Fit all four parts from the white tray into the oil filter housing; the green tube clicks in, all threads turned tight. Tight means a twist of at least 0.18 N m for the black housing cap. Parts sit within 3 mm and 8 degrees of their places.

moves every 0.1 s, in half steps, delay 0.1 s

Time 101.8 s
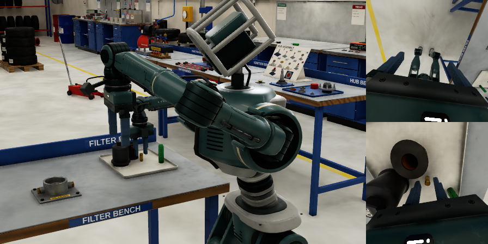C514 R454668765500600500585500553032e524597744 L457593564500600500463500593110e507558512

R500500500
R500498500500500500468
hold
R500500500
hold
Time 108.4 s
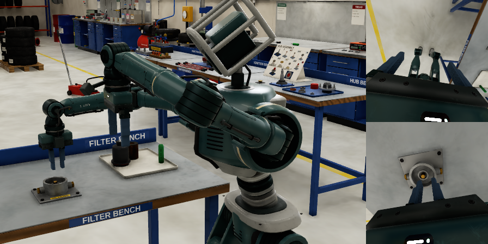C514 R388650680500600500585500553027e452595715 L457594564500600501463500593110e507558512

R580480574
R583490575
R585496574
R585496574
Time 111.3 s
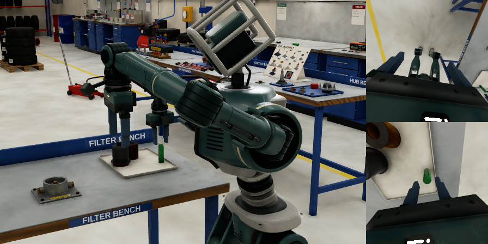C514 R475655760500600500585500553040e547594738 L457594564500600501463500593110e507558512

R500556500
R499536498
R502520499
hold
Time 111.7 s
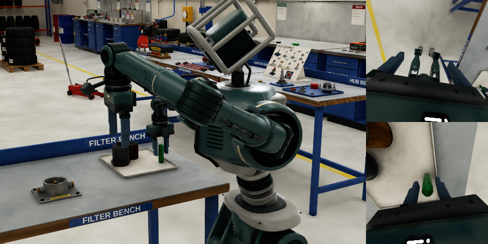C514 R475666760500600500585500553040e546597738 L457594564500600500463500593110e507557511

hold
R500498500500500500460
hold
hold
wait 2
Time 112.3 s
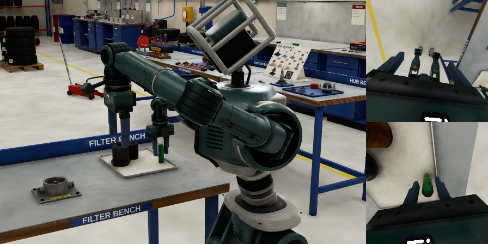C514 R475666760500600500585500553040e546597738 L457594564500600500463500593110e507557511

hold
hold
hold
hold
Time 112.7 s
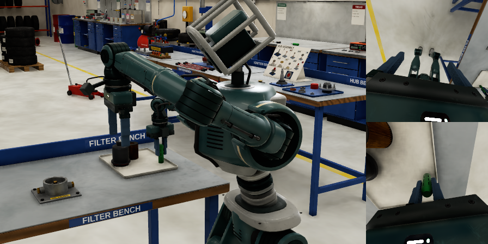C514 R475666760500600500585500553022e546597738 L457594564500600500463500593110e507557511

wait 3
R495480496
R484460488
R460454465e476492511
R436462442e460494518
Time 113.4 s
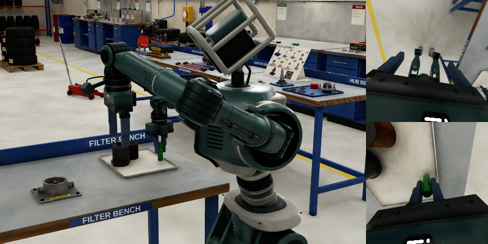C514 R474662759500600500585500553022e545596738 L457594564500600500463500593110e507557511

R420474430e437496523
R417482425e426500523
R416488423e422500521
R414490424501500502500e413502516
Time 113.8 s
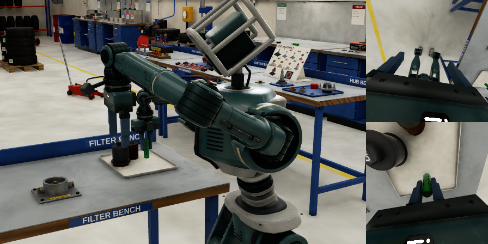C514 R459655745501600500585500553022e533595743 L457594564500600500463500593110e507558512

R414492424
R414492424
R417492425
R417490425
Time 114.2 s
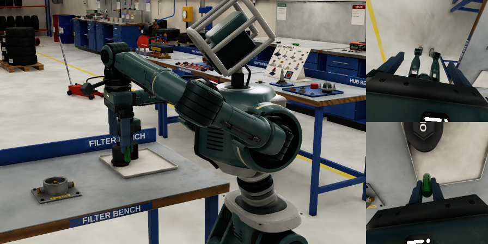C514 R441653729500600500585500553022e514594745 L457594564500600500463500593110e507558512

R414490424
R414492424
R414492424
R416490423
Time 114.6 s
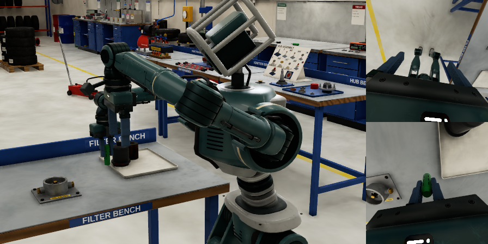C514 R423652712501600500585500553022e492593742 L457594564500600500463500593110e507558512

R417490425
R417492425501500502500e406490447 Le498500501
R416494423
R414492424
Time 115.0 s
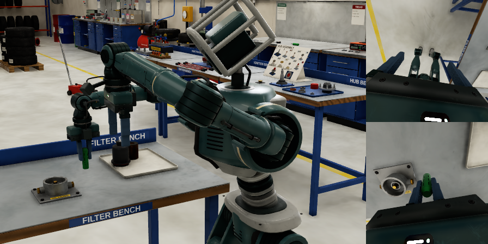C514 R405650696501600500585499553022e471592732 L457594564500600500463500593110e507558512

R418500427
R426506433
R446516452
R468520472
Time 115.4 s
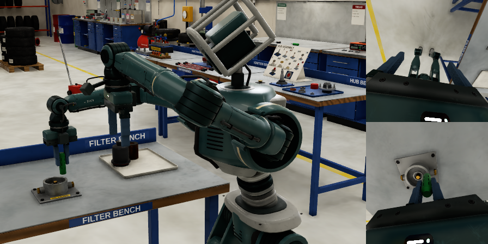C514 R388649680501600500585499553022e453591717 L457594564500600500463500593110e507558512

R486514487
R495506496
hold
hold
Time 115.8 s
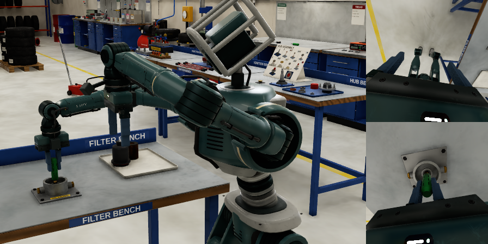C514 R384652676500600500585500553022e450592712 L457594564500600500463500593110e507558512

R501510502
R501520502
R499526503
R501526502
R500524500
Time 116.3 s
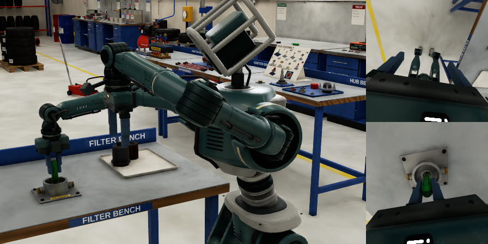C514 R384655676500600500585500553022e450593712 L457594564500600500463500593110e507558512

R500520500
R500520500
R501524502
R501532502
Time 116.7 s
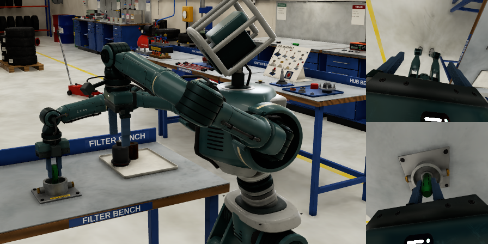C514 R384659676500600500585501553022e449594712 L457593564500600501463500593110e507558512

R501536502
R502536499
hold
hold
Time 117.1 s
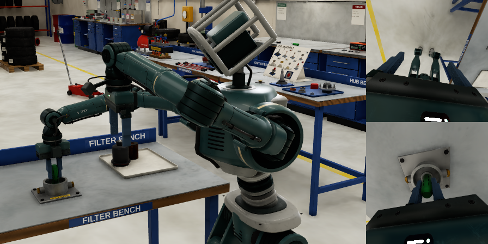C514 R384660677499600499585501553023e450595712 L458593564500600501463499593110e507558512

hold
R500514500
R500504500
R500498500
R500496500
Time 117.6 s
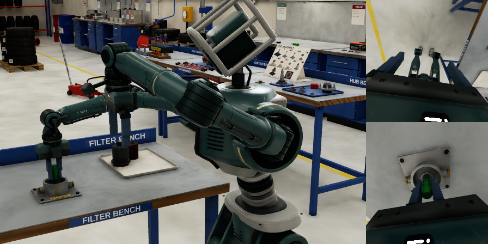C514 R384660677499600500585501553022e450595712 L457594564500600501463500593110e507558511

hold
hold
R500500500500500500500
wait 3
R500500500500500500510
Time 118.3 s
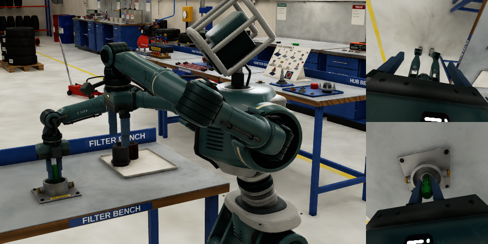C514 R384660677499600500585501553022e450595712 L457593564500600500463500593110e507558512

hold
hold
hold
R500492500
R500470500501500497500
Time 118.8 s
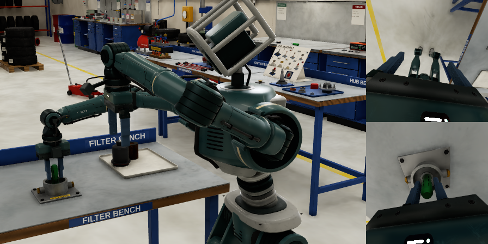C514 R384660677499600500585501553032e450595712 L457594564500600500463500593110e507558512

R500442500
R502416499
R507404508500500500540
R518406529500500500540
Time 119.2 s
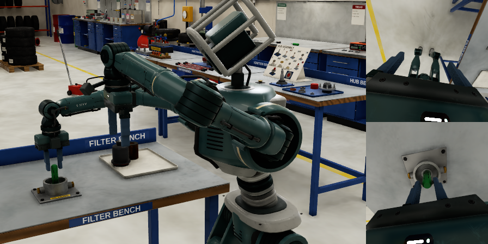C514 R384649677500600500585500553032e450591712 L457594564500600500463500593110e507558512

R532426553500500500540
R545456576
R552484590
R557502594
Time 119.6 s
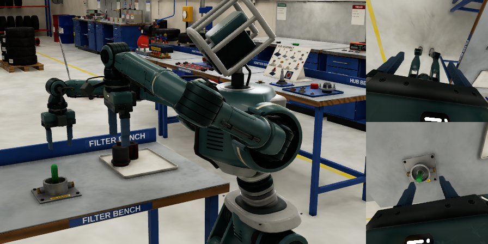C514 R390633687499600500585501553065e457588721 L457594564500600501463500593110e507558512

R557510594
R557514594
R557516594
R556518592
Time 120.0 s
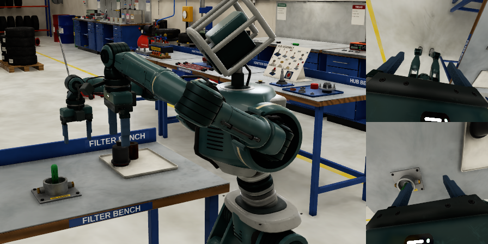C514 R402635707499600500585501553078e472590733 L457594564500600501463500593110e507558512

R556518592
R557516594
R557516594e567514522
R557516594499500498500e562516516
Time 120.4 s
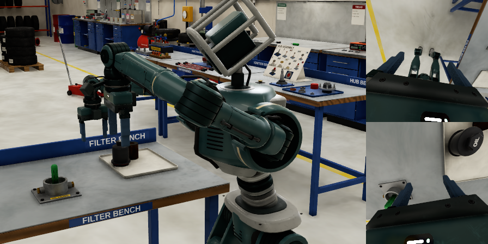C514 R414638727499600500585501553078e488593741 L457594564500600501463500593110e507558511

R557516594e558516514
R557516594e554510511
R557516594e552512507
R557516594
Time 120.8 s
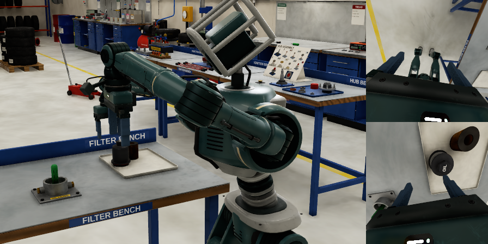C514 R426642747500600499585501553078e500596744 L457594564500600500463500593110e507558512

R555516591
R555516591
R548512578
R536508560
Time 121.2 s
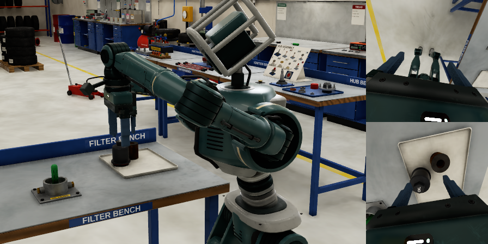C514 R437645767500600500585500553078e509597745 L457594564500600500463500593110e507558512

R523506537
R510504517
hold
hold
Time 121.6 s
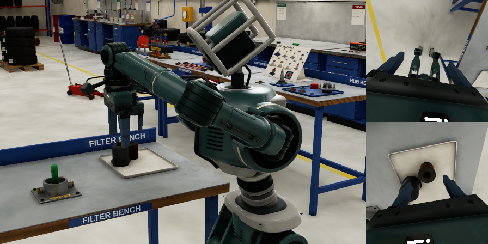C514 R443647776500600500585500553078e511596745 L457594564500600500463500593110e507558512

hold
hold
R500514500500500500496e502508499
R500530500e502510499
R500548500e502510499
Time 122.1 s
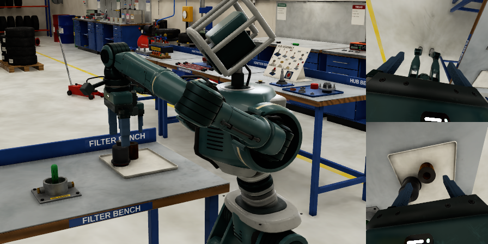C514 R443648776500600500585500553074e511597745 L457594564500600500463500593110e507558512

R500560500e496510500
R500566500
R500562500
R500546500
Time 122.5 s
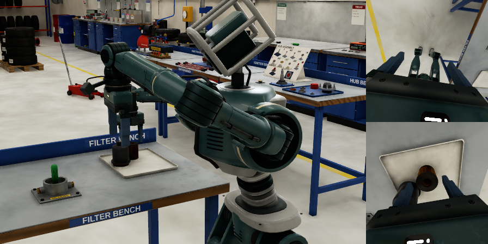C514 R443660776500600500585500553074e511599745 L457593564500600500463500593110e507557512

R500530500
R500516500
hold
hold
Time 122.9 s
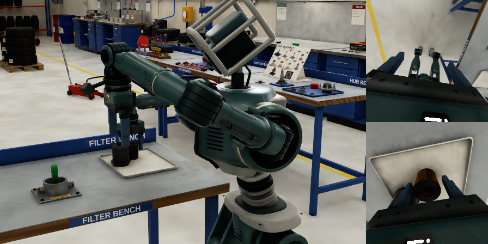C514 R443667776500600500585500553074e510599745 L457594564500600500463500593110e507558511

R500500500500500500477
hold
hold
hold
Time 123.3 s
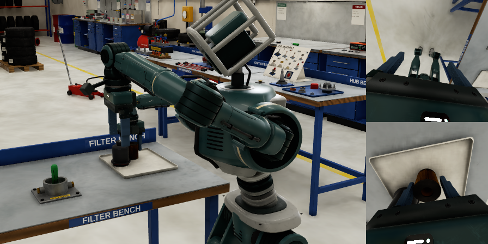C514 R443667776500600500585500553059e510599745 L457594564500600500463500593110e507558511

hold
hold
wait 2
R499478498
R499454498
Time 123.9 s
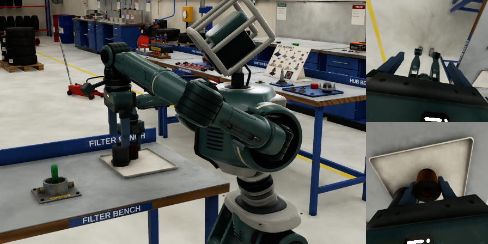C514 R443667776500600500585500553055e510599745 L457594564500600500463500593110e507558511

R500426500e505494502
R500408500e503496501
R497398495e498490501
R493398488e489486501
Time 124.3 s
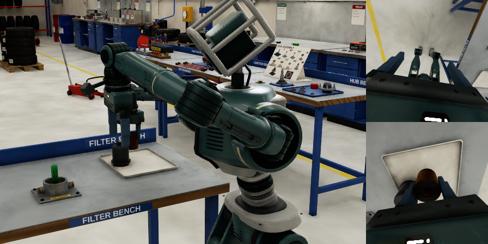C514 R443656776500600500585500553055e512598745 L457594564500600500463500593110e507558512

R478414464
R460432437
R450458418e468480500
R446478411
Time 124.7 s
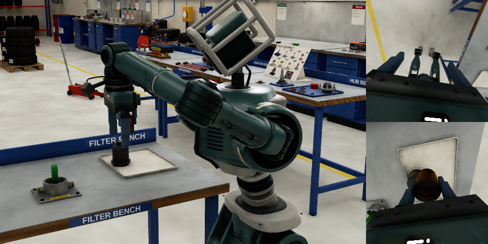C514 R438634769499600500585500553055e508595745 L457594564500600500463500593110e507558512

R444492408
R442498409
R441502407
R443502406
